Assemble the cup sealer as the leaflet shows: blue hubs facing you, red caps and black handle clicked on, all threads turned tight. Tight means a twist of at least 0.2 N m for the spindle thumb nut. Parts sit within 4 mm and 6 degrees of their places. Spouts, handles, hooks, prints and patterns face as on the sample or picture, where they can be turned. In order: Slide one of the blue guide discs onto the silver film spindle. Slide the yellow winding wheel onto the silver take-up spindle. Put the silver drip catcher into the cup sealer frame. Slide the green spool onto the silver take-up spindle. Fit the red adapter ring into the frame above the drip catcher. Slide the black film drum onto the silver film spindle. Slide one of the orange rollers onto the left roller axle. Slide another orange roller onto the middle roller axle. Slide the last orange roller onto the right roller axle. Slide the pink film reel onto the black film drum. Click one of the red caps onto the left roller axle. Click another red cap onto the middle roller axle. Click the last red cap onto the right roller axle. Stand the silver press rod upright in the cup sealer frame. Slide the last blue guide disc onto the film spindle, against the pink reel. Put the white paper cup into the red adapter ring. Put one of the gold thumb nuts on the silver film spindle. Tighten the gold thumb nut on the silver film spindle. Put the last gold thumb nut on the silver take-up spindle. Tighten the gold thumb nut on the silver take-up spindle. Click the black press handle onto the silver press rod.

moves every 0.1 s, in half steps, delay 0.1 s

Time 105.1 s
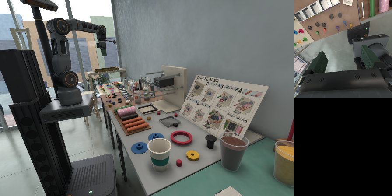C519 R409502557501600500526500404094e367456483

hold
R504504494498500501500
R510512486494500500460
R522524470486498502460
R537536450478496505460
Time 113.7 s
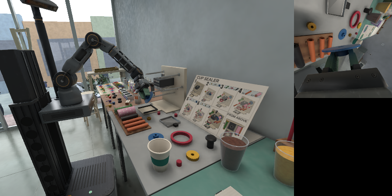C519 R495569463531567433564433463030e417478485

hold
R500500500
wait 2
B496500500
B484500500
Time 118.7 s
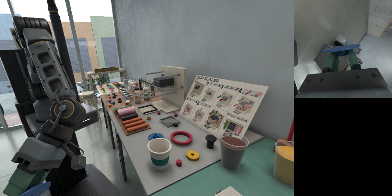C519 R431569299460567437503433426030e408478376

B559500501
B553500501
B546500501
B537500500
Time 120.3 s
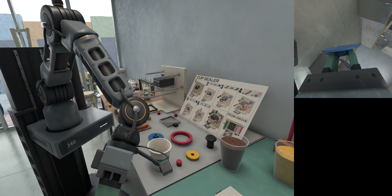C519 R480569296474567430519433428030e441478366

R502500501500498500500 B500500569
B500500573
B500500576
B500500580
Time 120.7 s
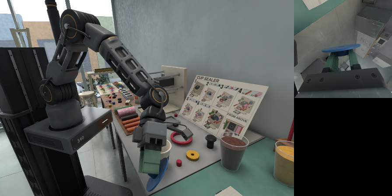C519 R502569320491567426535433435030e448478380

B500500582
B500500582
B500500581
B500500580
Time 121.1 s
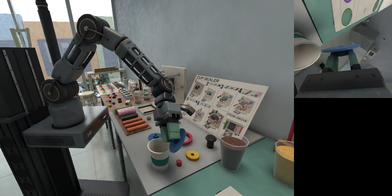C519 R520569352509567426550433445030e452478397

B500500579
B500500576
B500500572
B500500567
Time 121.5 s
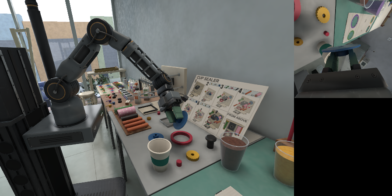C519 R528569385526567430561433458030e452478413

B500500562
B500500556
R499500498 B500500550
B500500543
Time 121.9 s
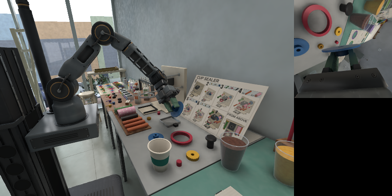C519 R529569411538567436568433470030e450478425

B500500534
B500500526
R500500498 B500500518
B500500510
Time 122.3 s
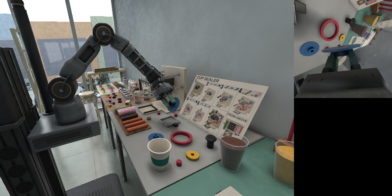C519 R528569423543567440570433476030e448478431

R502500498500502500500
hold
R500500500
hold
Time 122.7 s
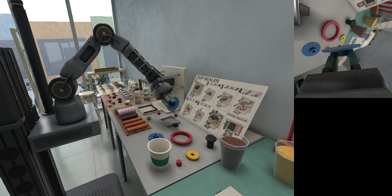C519 R528569424543567440570433475030e448478431

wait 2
R499498508504500498500
R494496517508502497500
R490492532513506494500
R486488548519506491500
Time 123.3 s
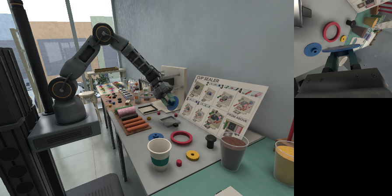C519 R527568426544569442568433472030e446476432

R482482561527508490500
R478478567531510488500
R475478572531510488500
R473478574531510490500
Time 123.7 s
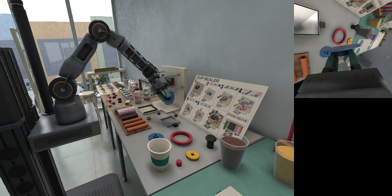C519 R523564440546576454560435454030e440472434

R473474572533510492500
R473472570533510492500
R471470568533510492500
R471470568533510492500
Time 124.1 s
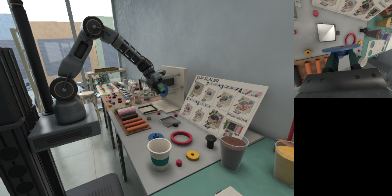C519 R517558456549582470552445435030e432467434

R468468567533510494500
R470466564532510496500
R473468560530508496500
R481472555528508496500
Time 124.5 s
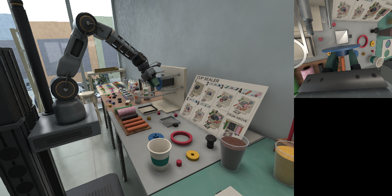C519 R510551471551585487544461419030e425464434

R496478547522506497500
R507482539516504498500
R513490525
R512496513
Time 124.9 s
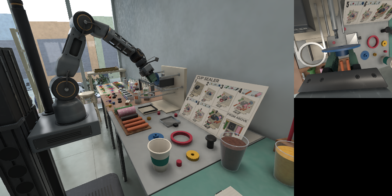C519 R509546481552585497540473412030e425464435

R509500505502500500500
R504500501
hold
hold
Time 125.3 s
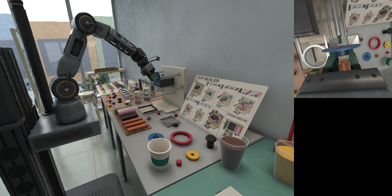C519 R511546482552585498540474412030e426465435

hold
R506498503498498502500
R515496506
R519498508
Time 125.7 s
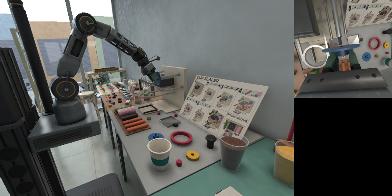C519 R512546483552586498541473413030e427465436

R517500508
R517500508
R519500508
R519500508
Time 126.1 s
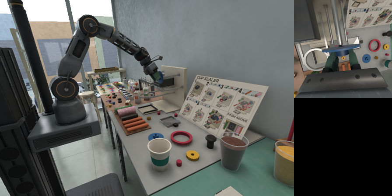C519 R516546484551586498541473413030e430467438

R521498509
R538498515
R551498524
R564496528
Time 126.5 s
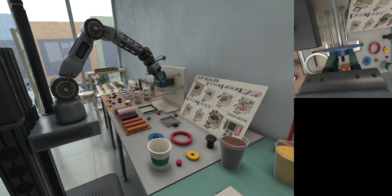C519 R524546488551586498541473413030e435472441

R571496531
R573498531
R573496531
R568496529
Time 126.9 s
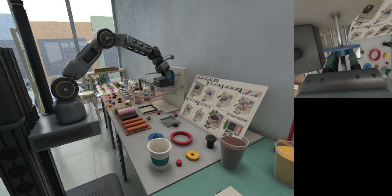C519 R539546495551586497541473413030e446485447

R564496528
R551496522
R536496515
R525496509
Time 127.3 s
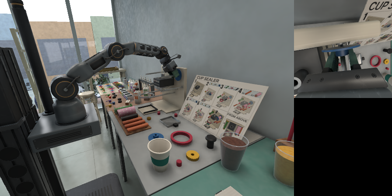C519 R550546499551586497541473413030e454497451

R519496508
R519496508501498496500
hold
hold
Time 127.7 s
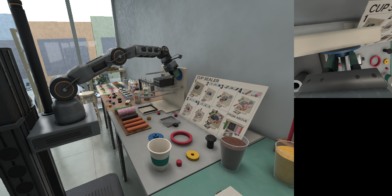C519 R550546500550587497540473413030e456504453

R517498506501498496511
hold
hold
hold
hold
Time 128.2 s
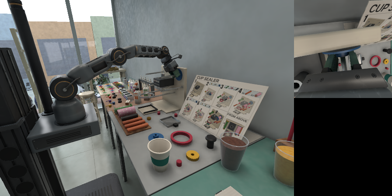C519 R550546500550587496540473413041e457504453

hold
hold
hold
R506502503
R494502499
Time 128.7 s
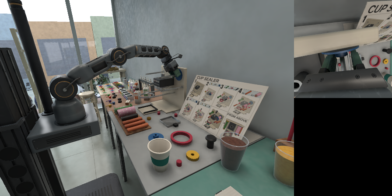C519 R550546499550586496540473412041e456502453

R474500489502496498500
R453492482504494499524
R437468482507488505500
R433452480510480513500
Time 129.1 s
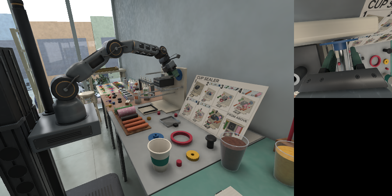C519 R544545497551586500543475413041e448486447

R440442473510472515500
R455442462510468515500
R478468436502470516500
R497498414490474517500
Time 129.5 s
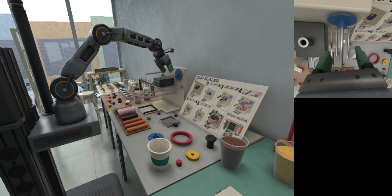C519 R532533490540590516563485423065e441474437

R510524404484480516500
R515540401479484513500
R513546399475482513500
R509548400475478513500
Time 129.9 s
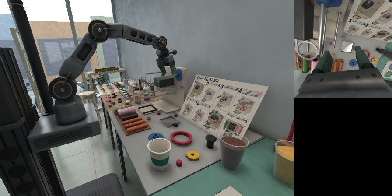C519 R535539468528596509575484436065e445474431

R510550402475478511500
R510554404473478510500
R514556405471478508500
R516556407471482506500
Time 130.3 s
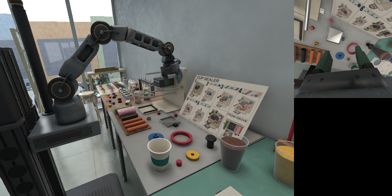C519 R537550447519598493586480454065e450478426

R514556407469484506500
R514556407469484508500
R514556405469482510500
R512556406469482510500
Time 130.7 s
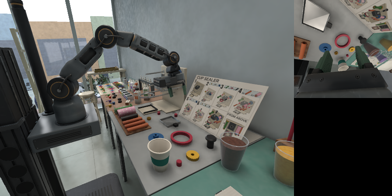C519 R540563426516595473593477471065e456484423

R510554406469484510500
R508554406471484510500
R508554406471482512500
R506556406469480512500
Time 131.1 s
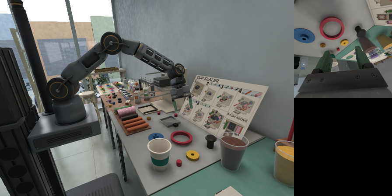C519 R542575405512588454597480489065e463492418

R503556411472480514500
R501558411472480516500
R499556417475482513500
R499554428479484513500
